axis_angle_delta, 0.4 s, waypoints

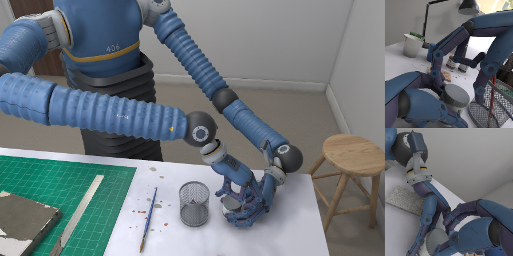R 897 -50 74, 0 -2 -100, 88 48 -1, 66, tips 15 1 143, 24 82 142, 6 81 142, -9 31 70. L 883 -50 24, -46 -80 -37, -86 50 -1, 44, tips 15 -18 147, 24 -76 143, 6 -79 143, -10 -36 58. Camera 1271 -469 735, -63 48 -61, 61 79 -1

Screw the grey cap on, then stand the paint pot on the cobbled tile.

right position: 0.1 -0.1 0.0; rotation: 0.02 0.01 1.00 31.6; gripper: 6.6; thumb: 0.0 0.0 0.0; index: 0.0 0.1 0.0; middle: 0.0 0.0 0.0; ring: 0.0 0.1 -0.1
left position: 0.0 0.0 -0.1; rotation: 0.14 0.78 0.61 0.7; gripper: 2.9; thumb: 0.1 -3.9 -0.5; index: -0.3 2.6 -0.7; middle: 0.0 2.6 -0.9; ring: 0.0 0.0 0.0
